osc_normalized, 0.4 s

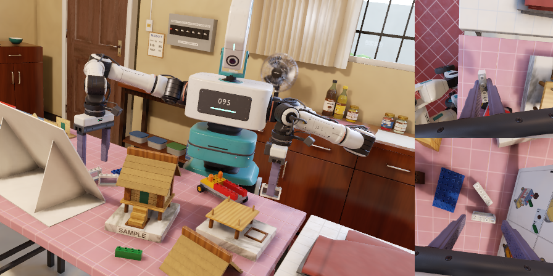R 468 -356 872, 0 0 -100, 95 -30 0, 84. L 382 237 871, 0 0 -100, 100 -4 0, 14. Base. Camera 1474 228 1371, -93 -19 -31, -24 96 13

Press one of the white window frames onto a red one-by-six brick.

[0.001, 0.002, 0.001, 0.000, 0.000, 0.000, -0.32, -0.038, -0.470, 0.201, 0.003, 0.007, -0.619, 0.99, 0.000, 0.000, 0.000]
